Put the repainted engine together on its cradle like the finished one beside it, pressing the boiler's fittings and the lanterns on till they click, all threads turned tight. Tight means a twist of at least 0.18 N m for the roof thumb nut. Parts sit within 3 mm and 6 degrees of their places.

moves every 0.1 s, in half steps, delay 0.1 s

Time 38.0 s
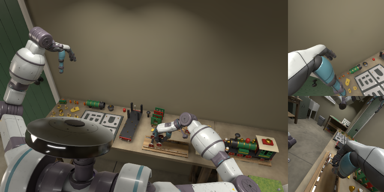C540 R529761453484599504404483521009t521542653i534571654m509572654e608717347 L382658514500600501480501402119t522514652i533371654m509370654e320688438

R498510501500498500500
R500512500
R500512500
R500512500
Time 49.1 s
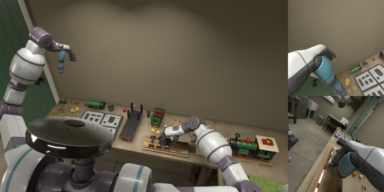C540 R541766450483599503405483525012t520540653i534571655m509573654e610716340 L382658514500600501480501402119t522514652i533371654m509370654e320688438

Rt500499500i500501500m500501500
Rt500497500i500503500m500503500
Rt500496500i500504500m500504500
hold
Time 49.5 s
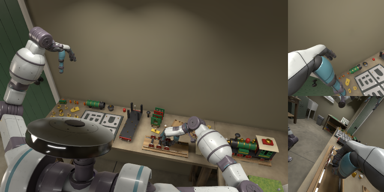C540 R541766450483599503405483525017t520538653i534574655m509576654e610716340 L382658514500600501480501402119t522514652i533371654m509370654e320688438

Rt501500500i500504500
R500498500
R500480500
R503460503t501499500i500502500m500502500
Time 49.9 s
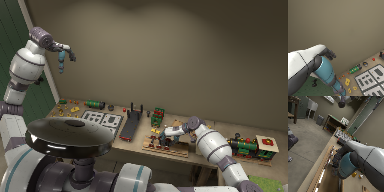C540 R541765450483599502405483525020t521537653i534578655m509578654e611715340 L382658514500600501480501402119t522514652i533371654m509370654e320688438

R525446514499502498500
R551446528499506496500t500499500e505476513
R580460547497510493500e502478523
R598480557496514491500
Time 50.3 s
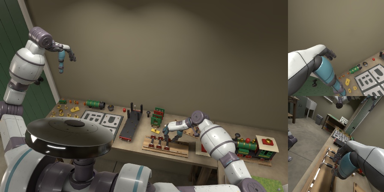C540 R551754455486599502405486528023t521536653i534580655m509580654e611711343 L382658514500600501480501402119t522514652i533371654m509370654e320688438

R606494560496516489500
R609500562496518489500
R609500562498518488500
R609504562498516488500
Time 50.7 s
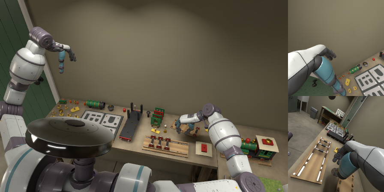C540 R573754467492600501409493540023t521536653i534580655m509580654e610711350 L382658514500600501480501402119t522514652i533371654m509370654e320688438

R604508559498516488500e489494549
R596514556498514488500e487494545
R573520541500510489500e489498534
R547526527502506493500e491504522
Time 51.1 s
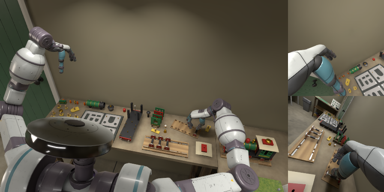C540 R592756478499600499412499548023t521536653i534580655m509580654e607711360 L382658514500600501480501402119t522514652i533371654m509370654e320688438

R525520514
R513510506501502497500
hold
hold
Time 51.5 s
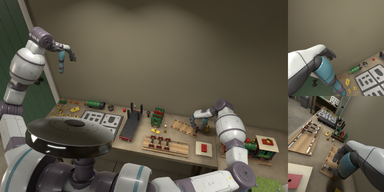C540 R596759480500600500413500550023t521536653i534580655m509580654e606711361 L382658514500600501480501402119t522514652i533371654m509370654e320688438

R500502500
hold
hold
hold
R501512502
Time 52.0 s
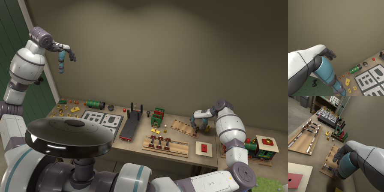C540 R596759480500600500413500550023t521536653i534580655m509580654e606711361 L382658514500600501480501402119t522514652i533371654m509370654e320688438

R501524502
R501538502
R502540499
R499536498
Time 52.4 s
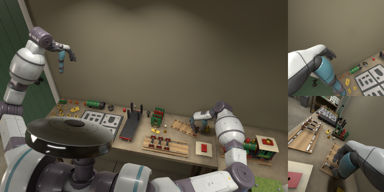C540 R596765480500600500413500550023t521536653i534580655m509580654e606714361 L382658514500600501480501402119t522514652i533371654m509370654e320688438

R499528498
R500518500
R500514500
hold
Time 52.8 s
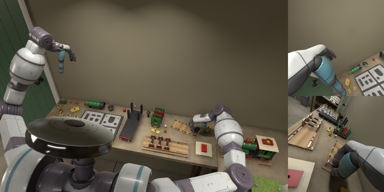C540 R596770480500600500413500550023t521536653i534580655m509580654e605716361 L382658514500600501480501402119t522514652i533371654m509370654e320688438

hold
Rt500502500i500498500m500498500
Rt500505500i500495500m500495500
Ri500495500m500495500
Rt500505500i500494500m500495500
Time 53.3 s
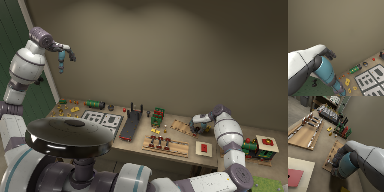C540 R596770480500600500413500550017t521539653i534576655m509576655e605716361 L382658514500600501480501402119t522514652i533371654m509370654e320688438

Rt500504500i500494500m500495500
Rt500501500i500494500m500495500
Rt500502499i499498499m500499499
Rt501507498i499497498m499498498
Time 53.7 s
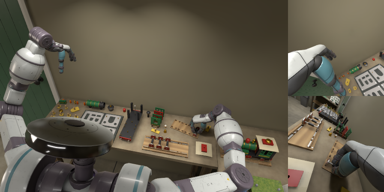C540 R596770480500600500413500550011t521540654i534572655m509572655e605716361 L382658514500600501480501402119t522514652i533371654m509370654e320688438

Rt501513497i499496498m499497498
Rt501513496i499495498m499495498
hold
Ri499494498m500494498
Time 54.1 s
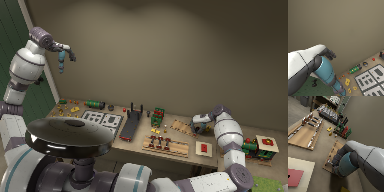C540 R596770480500600500413500550009t521543653i534572655m509573654e605716361 L382658514500600501480501402119t522514652i533371654m509370654e320688438

hold
hold
R500480500
R497458497
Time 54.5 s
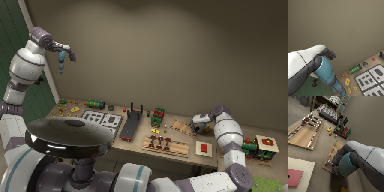C540 R596770480500600500413500550009t521542653i534572654m509572654e605715361 L382658514500600501480501402119t522514652i533371654m509370654e320688438

R480438480500496500500
R456438457500488500500e521472464
R432450434500482500500e525470448
R418472418498478501500
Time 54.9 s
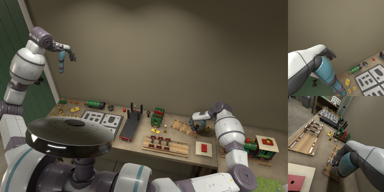C540 R590758474501600500411501545009t521542653i534572654m509572654e609710354 L382658514500600501480501402119t522514652i533371654m509370654e320688438

R410490410498476501500
R409500411498474501500
R412506414499476503500
R418514420499480503500
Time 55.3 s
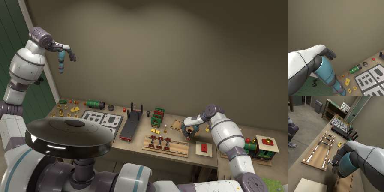C540 R572756457502600500405502530009t521542653i534572654m509572654e612708342 L382658514500600501480501402119t522514652i533371654m509370654e320688438

R441526441499486503500
R466532466
R486526486499496503500
R493516494
